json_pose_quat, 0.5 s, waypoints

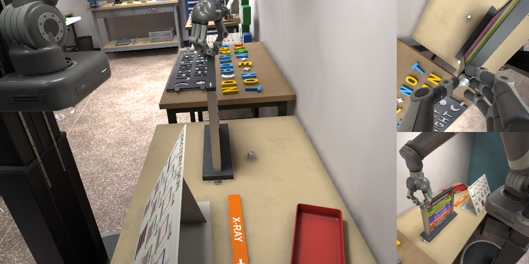R 439 400 340, 0 0 -100, -75 -67 0, 23, tips 0 -20 174, 30 13 174, 0 26 178, -30 14 174. Base. Camera 610 -715 623, -19 86 -48, 98 17 -9
{"arm": {"position": [0.439, 0.400, 0.340], "rotation": [0.001, -0.913, 0.408, -0.001], "gripper": 0.023, "thumb": [0.000, -0.020, 0.174], "index": [0.030, 0.013, 0.174], "middle": [0.000, 0.026, 0.178], "ring": [-0.030, 0.014, 0.174]}, "base": [0.000, 0.000, 0.000]}

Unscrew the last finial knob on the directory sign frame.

{"arm": {"position": [0.438, 0.398, 0.341], "rotation": [0.002, -0.996, -0.086, -0.001], "gripper": 0.009, "thumb": [0.000, -0.014, 0.173], "index": [0.030, 0.017, 0.177], "middle": [0.000, 0.017, 0.176], "ring": [-0.030, 0.018, 0.177]}}
